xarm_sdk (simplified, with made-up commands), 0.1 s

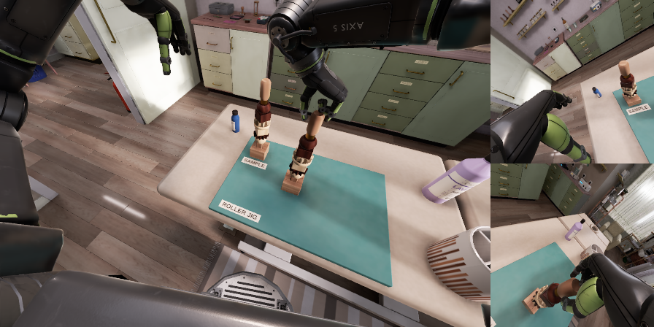R 511 -108 348, -1 0 -100, 7 -100 0, 25, tips 15 19 124, 15 75 125, 6 43 72, -10 41 62, -22 40 55. L 533 248 457, 0 0 -100, -100 0 0, 96, tips 15 12 123, 21 -106 124, 4 -106 125, -13 -107 122, -28 -104 102. Camera 99 14 630, 62 10 -78, 16 -99 0
right.set_servo_cartesian([510.9, -108.3, 347.9, 179.9, 0.4, 3.8])
right.set_gripper_position(225)
right.move_thumb(14.9, 18.7, 123.9)
right.move_index(15.2, 74.9, 125.4)
right.move_middle(6.3, 43.3, 71.6)
right.move_ring(-9.6, 40.9, 62.1)
right.move_little(-21.7, 39.7, 55.1)
left.set_servo_cartesian([532.8, 248.2, 456.7, 179.9, -0.1, -90.0])
left.set_gripper_position(850)
left.move_thumb(15.1, 12.0, 123.1)
left.move_index(21.1, -105.6, 124.2)
left.move_middle(4.0, -106.2, 125.3)
left.move_ring(-12.5, -106.9, 121.5)
left.move_little(-28.1, -104.4, 102.2)

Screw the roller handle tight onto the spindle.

right.set_servo_cartesian([509.0, -108.1, 347.8, 179.9, 0.5, 31.7])
right.move_thumb(15.1, 19.0, 123.9)
right.move_index(14.9, 75.3, 125.4)
right.move_middle(5.9, 43.3, 73.1)
right.move_ring(-9.6, 40.9, 63.5)
right.move_little(-21.7, 39.7, 56.6)
left.set_servo_cartesian([532.5, 248.0, 456.8, 179.9, -0.1, -90.0])
